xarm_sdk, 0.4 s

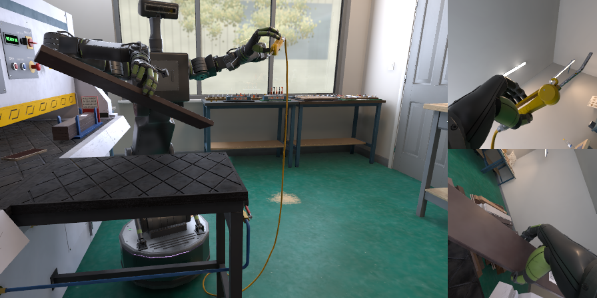R 597 -210 285, 42 -42 -81, 91 26 33, 71, tips 11 2 124, 25 88 125, 7 89 126, -10 43 56, -22 42 51. L 534 344 470, 74 67 -10, -34 24 -91, 30, tips 15 -20 125, 21 -64 126, 4 -65 125, -12 -65 122, -27 -59 109. Base. Camera 1532 -409 359, -86 45 -26, 46 89 0
right.set_servo_cartesian([597.1, -210.3, 284.9, 157.6, 29.3, 94.4])
right.set_gripper_position(631)
right.move_thumb(10.6, 2.2, 123.9)
right.move_index(25.3, 88.1, 125.3)
right.move_middle(6.8, 88.8, 125.8)
right.move_ring(-9.8, 43.0, 56.0)
right.move_little(-21.9, 42.1, 50.7)
left.set_servo_cartesian([534.1, 343.9, 469.6, -96.3, 23.8, -50.4])
left.set_gripper_position(262)
left.move_thumb(14.6, -20.1, 125.4)
left.move_index(21.2, -64.3, 126.2)
left.move_middle(4.1, -65.0, 125.4)
left.move_ring(-11.8, -64.7, 122.0)
left.move_little(-27.4, -58.9, 109.3)
base.move(0.0, 0.0, 0.0)

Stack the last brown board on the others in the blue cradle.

right.set_servo_cartesian([567.8, -195.2, 266.3, 164.9, 17.7, 86.0])
right.set_gripper_position(500)
right.move_thumb(11.6, 28.2, 122.9)
right.move_index(24.0, 76.3, 125.3)
right.move_middle(6.0, 75.8, 123.8)
right.move_ring(-10.0, 43.2, 55.9)
right.move_little(-21.5, 42.1, 50.5)
left.set_servo_cartesian([532.3, 345.8, 469.0, -96.1, 23.8, -49.7])
left.set_gripper_position(134)
left.move_thumb(14.3, -34.1, 123.2)
left.move_index(21.0, -59.3, 124.9)
left.move_middle(4.2, -62.7, 124.8)
left.move_ring(-12.1, -62.0, 121.4)
